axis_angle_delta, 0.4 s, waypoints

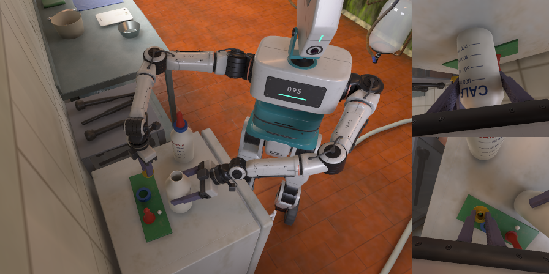R 463 -467 943, 0 0 -100, 49 87 0, 24. L 514 -323 956, 31 -81 -50, 93 36 0, 91. Base. Camera 1002 -19 1942, -60 -22 -77, -33 94 -1

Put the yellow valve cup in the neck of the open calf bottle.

right position: 1.9 6.4 10.7; rotation: 0.01 0.01 -1.00 26.6; gripper: 1.7
left rotation: 0.63 -0.67 -0.38 0.1; gripper: 8.2
base: 0.0 0.0 0.0
